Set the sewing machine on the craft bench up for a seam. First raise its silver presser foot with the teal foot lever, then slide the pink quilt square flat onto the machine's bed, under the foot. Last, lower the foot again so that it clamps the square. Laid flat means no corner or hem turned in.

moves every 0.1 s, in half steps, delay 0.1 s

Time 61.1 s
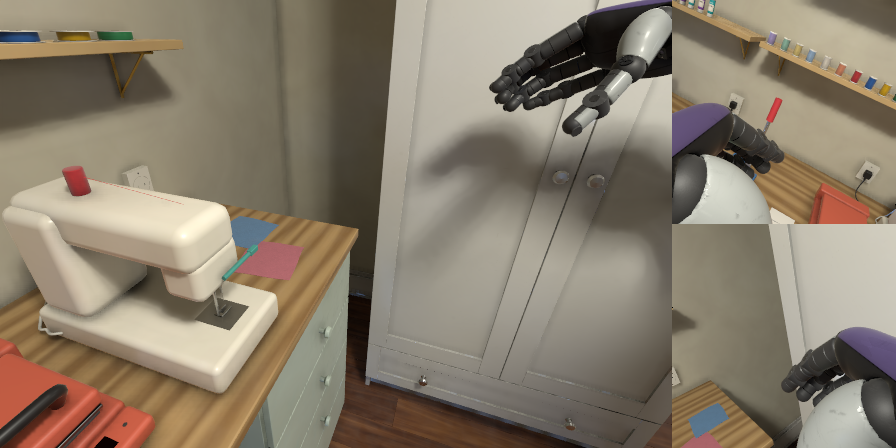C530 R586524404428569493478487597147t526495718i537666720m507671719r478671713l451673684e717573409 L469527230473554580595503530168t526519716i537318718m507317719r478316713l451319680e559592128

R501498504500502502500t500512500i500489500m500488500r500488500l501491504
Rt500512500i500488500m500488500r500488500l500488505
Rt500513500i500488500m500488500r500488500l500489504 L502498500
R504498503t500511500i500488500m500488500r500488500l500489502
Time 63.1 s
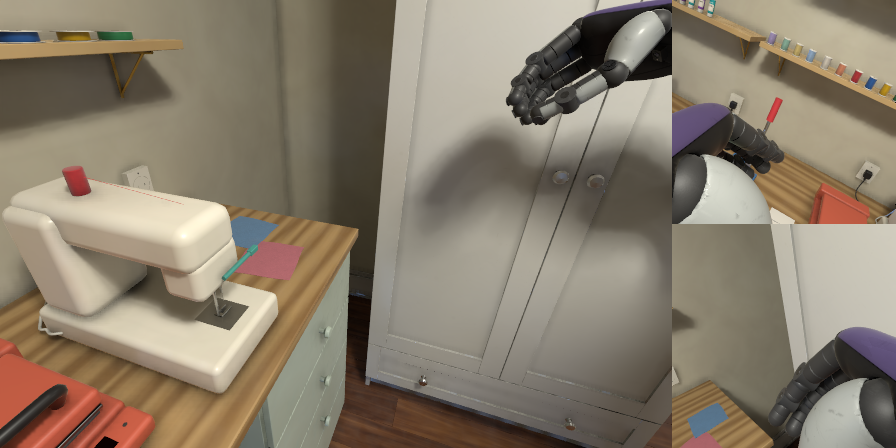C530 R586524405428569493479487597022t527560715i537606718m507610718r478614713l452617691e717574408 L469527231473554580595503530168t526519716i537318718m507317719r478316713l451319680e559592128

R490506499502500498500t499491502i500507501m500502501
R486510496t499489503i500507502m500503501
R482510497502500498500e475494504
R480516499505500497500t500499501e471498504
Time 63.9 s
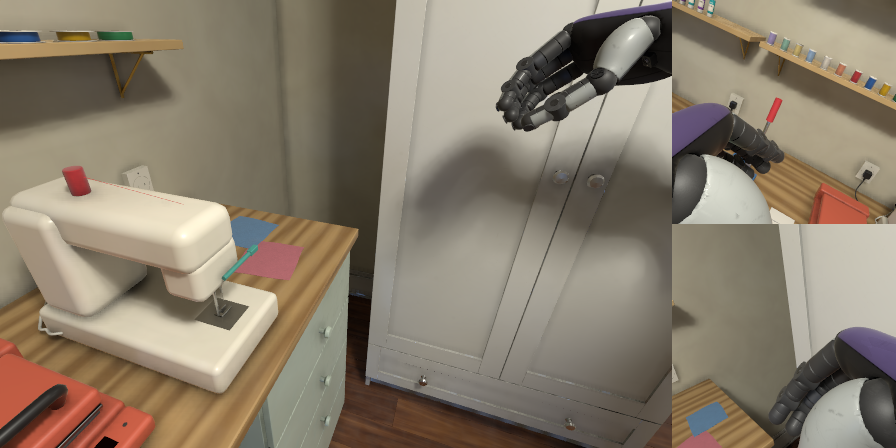C530 R582527404429570495478485597036t526551718i537613719m507613719r478614713l452617691e715573409 L469527230473554580595503530168t526519716i537318718m507317719r478316713l451319680e559592128

hold
L504498501
Re484504498
Re465522489
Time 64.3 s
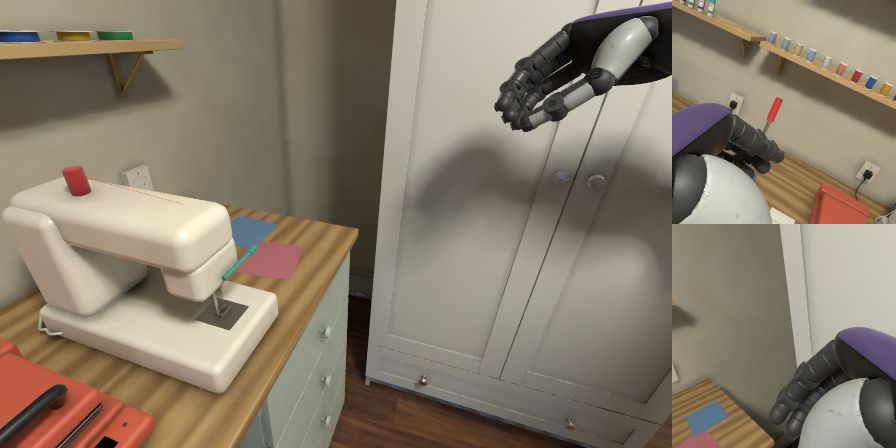C530 R582527404429570495478485597036t526551718i537613719m507613719r478614713l452617691e715573409 L469528231473554580595503530168t526519716i537318718m507317719r478316713l451319680e559592128

Re449536478
Re441540475
Re439536473
Re438536471
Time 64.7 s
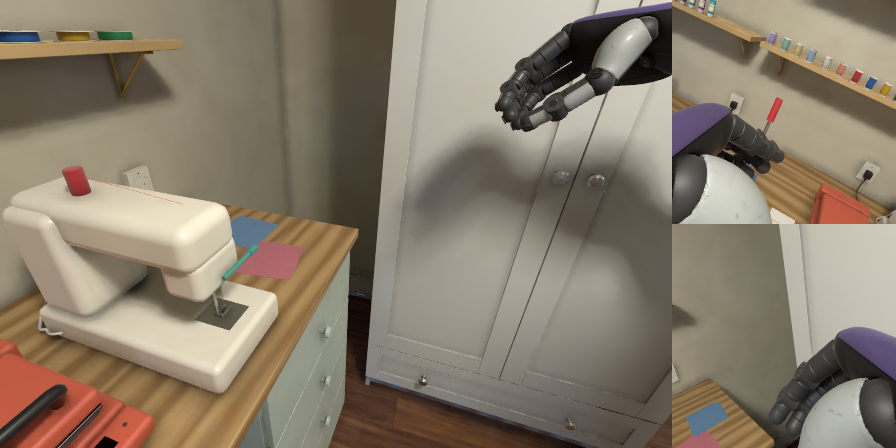C530 R582527404429570495478485597036t526551718i537613719m507613719r478614713l452617691e705581404 L469528231473554580595503530168t526519716i537318718m507317719r478316713l451319680e559592128

R502498498e438534469
Re440532469
Re440530469
Re440528467
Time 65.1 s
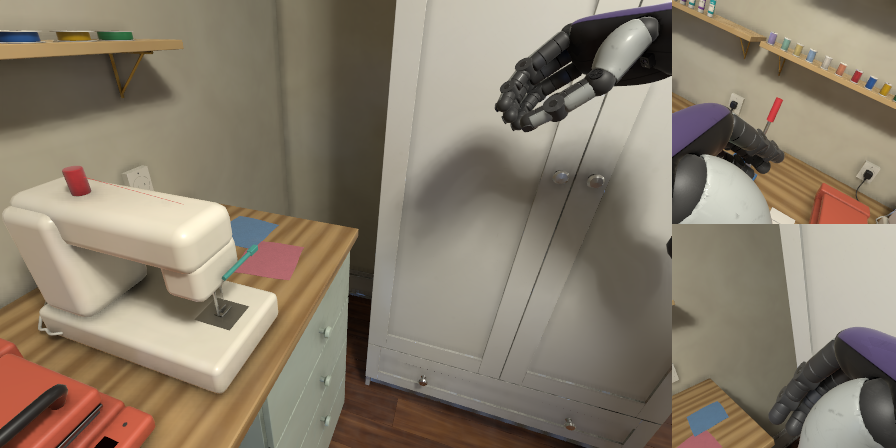C530 R582527404429570495478485597036t526551718i537613719m507613719r478614713l452617691e694588397 L469528231473554580595503530168t526519716i537318718m507317719r478316713l451319680e559592128

Re441528465
Re452520471
hold
hold
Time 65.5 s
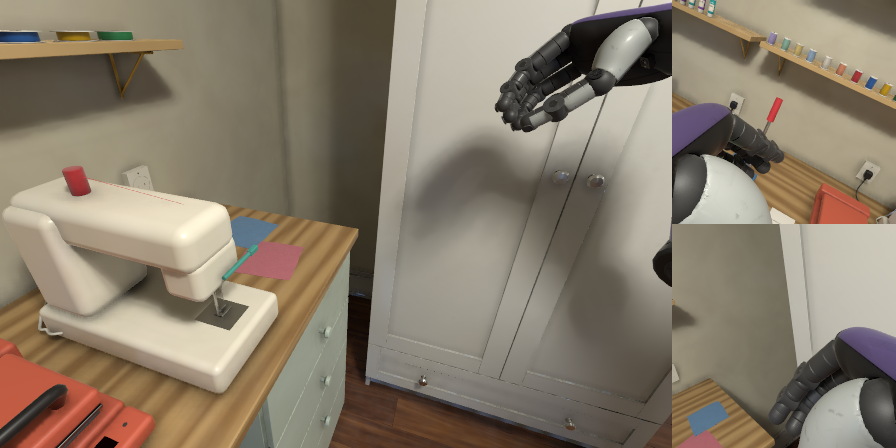C530 R582527404429570495478485597036t526551718i537613719m507613719r478614713l452617691e686593391 L469528231473554580595503530168t526519716i537318718m507317719r478316713l451319680e559592128

hold
hold
R500500498
R490504499502500500500e515494508
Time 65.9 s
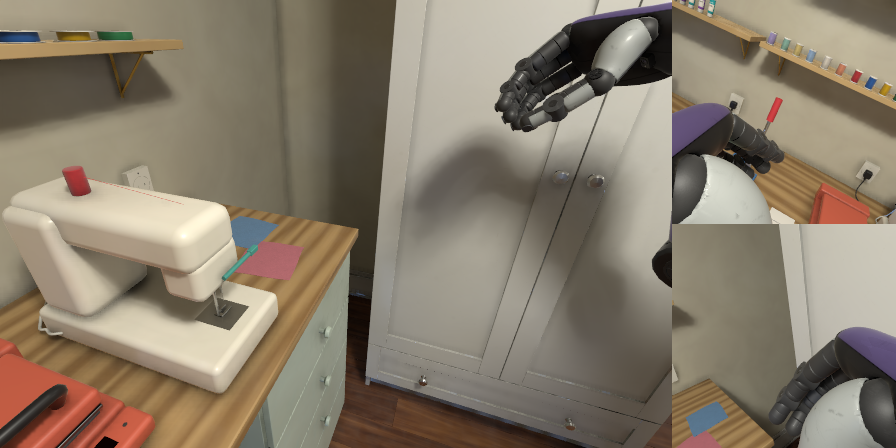C530 R582527404429570495478485597036t526551718i537613719m507613719r478614713l452617691e686592392 L469528231473554580595503530168t526519716i537318718m507317719r478316713l451319680e559592128

R474510496506500499500e533486521
R451524487510498498500e525494512
R433540476514498498500e505510493
R425552461518498499500e497524479
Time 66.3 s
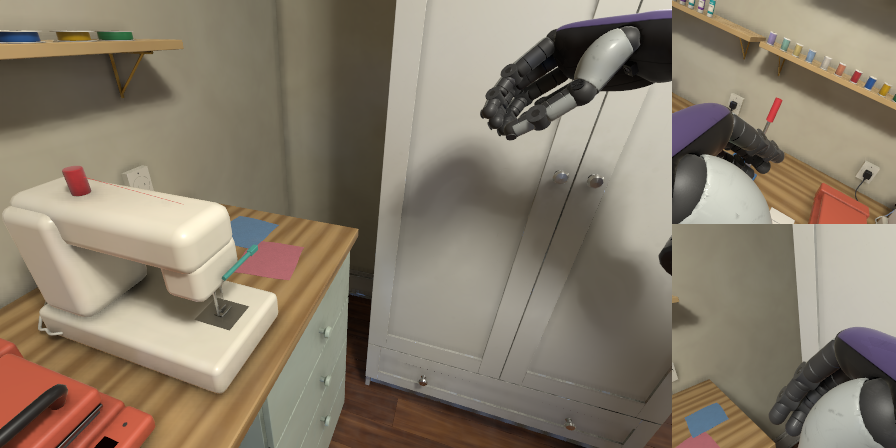C530 R572533402431572500478479595036t526551718i537613719m507613719r478614713l452617691e691590395 L469527231473554580595503530168t526519716i537318718m507317719r478316713l451319680e559592128

R432554452518498501500e494528475
R461534464512498504500
hold
hold
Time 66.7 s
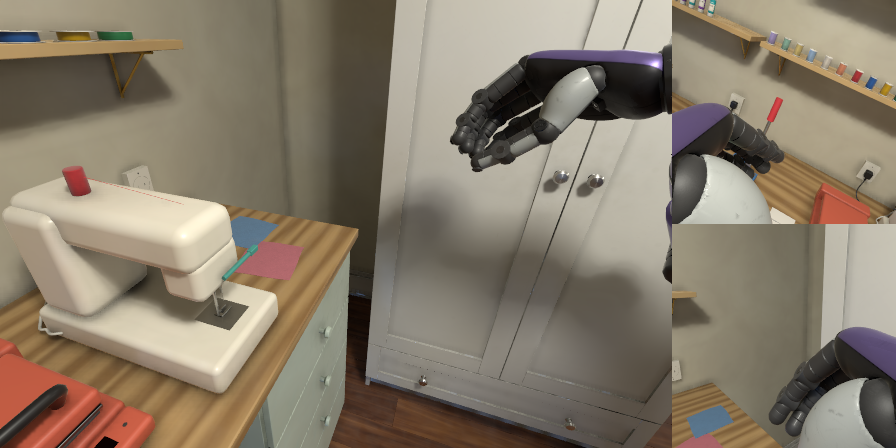C530 R562540396431572508478469593036t526551718i537613719m507613719r478614713l452617691e690593392 L469528231473554580595503530168t526519716i537318718m507317719r478316713l451319680e559592128

hold
hold
hold
R504498499500500500500
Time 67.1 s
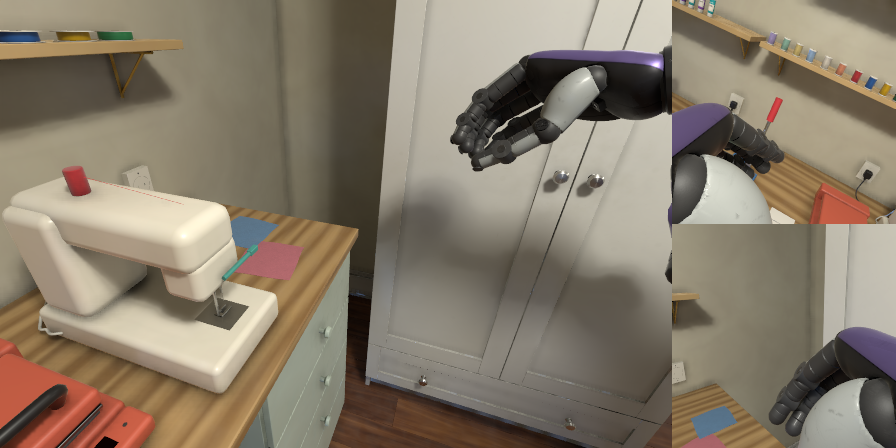C530 R562540396431572506477470593036t526551718i537613719m507613719r478614713l452617691e691594391 L469528231473554580595503530168t526519716i537318718m507317719r478316713l451319680e559592128

hold
hold
hold
R491506493502500498500
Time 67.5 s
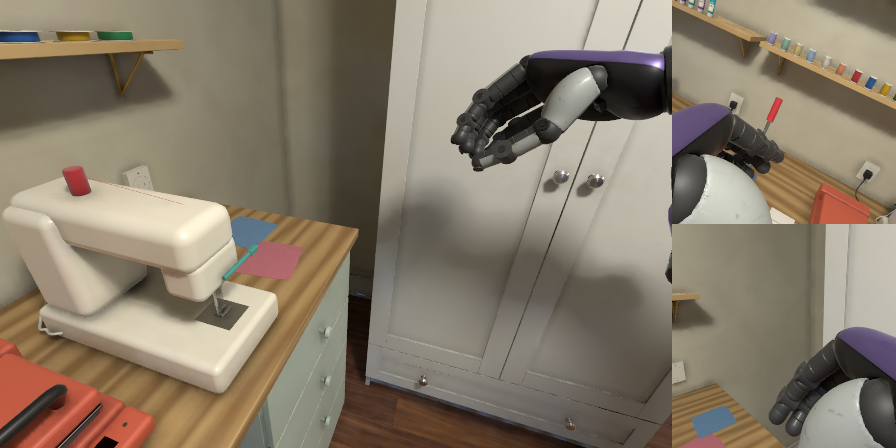C530 R562540396431572506477470593036t526551718i537613719m507613719r478614713l452617691e691594391 L469528231473554580595503530168t526519716i537318718m507317719r478316713l451319680e559592128

R478514487506500499500
R455530475512498498500
R438544467516498498500
R425554461518498499500
